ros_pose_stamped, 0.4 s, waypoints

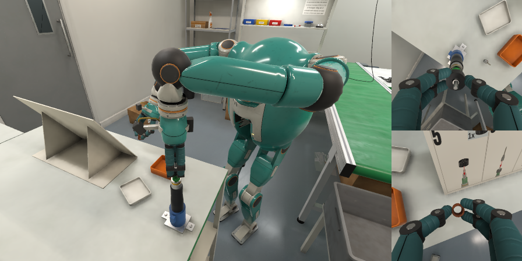R 559 -197 88, 55 5 -84, 23 -97 9, 12, tips 0 -15 145, 12 14 146, -12 14 146. L 608 195 228, 2 0 -100, -45 -89 -1, 21, tips 0 20 145, 12 -16 146, -12 -20 147. Base. Camera 771 503 551, -50 -68 -53, -82 58 2
right_pose: {position: {x: 0.5586, y: -0.1968, z: 0.0881}, orientation: {x: 0.950, y: 0.122, z: 0.286, w: 0.011}}
right_gripper: {position: 0.0121}
right_thumb: {thumb_x: 0.0000, thumb_y: -0.0153, thumb_z: 0.1455}
right_index: {index_x: 0.0115, index_y: 0.0140, index_z: 0.1465}
right_middle: {middle_x: -0.0115, middle_y: 0.0139, middle_z: 0.1461}
left_pose: {position: {x: 0.6077, y: 0.1951, z: 0.2284}, orientation: {x: -0.973, y: 0.232, z: -0.008, w: 0.002}}
left_gripper: {position: 0.0206}
left_thumb: {thumb_x: 0.0000, thumb_y: 0.0196, thumb_z: 0.1449}
left_index: {index_x: 0.0115, index_y: -0.0163, index_z: 0.1461}
left_middle: {middle_x: -0.0115, middle_y: -0.0198, middle_z: 0.1466}
base: {forward: 0.0000, left: 0.0000, turn_left: 0.000}

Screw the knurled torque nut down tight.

right_pose: {position: {x: 0.5580, y: -0.1962, z: 0.0891}, orientation: {x: 0.950, y: 0.122, z: 0.286, w: 0.011}}
right_gripper: {position: 0.0000}
right_thumb: {thumb_x: 0.0000, thumb_y: -0.0106, thumb_z: 0.1437}
right_index: {index_x: 0.0115, index_y: 0.0105, index_z: 0.1450}
right_middle: {middle_x: -0.0115, middle_y: 0.0103, middle_z: 0.1454}
left_pose: {position: {x: 0.6034, y: 0.1966, z: 0.2288}, orientation: {x: -0.783, y: 0.622, z: -0.004, w: 0.004}}
left_gripper: {position: 0.0061}
left_thumb: {thumb_x: 0.0000, thumb_y: 0.0082, thumb_z: 0.1412}
left_index: {index_x: 0.0115, index_y: -0.0100, index_z: 0.1439}
left_middle: {middle_x: -0.0115, middle_y: -0.0104, middle_z: 0.1437}
base: {forward: -0.0003, left: 0.0005, turn_left: 0.000}
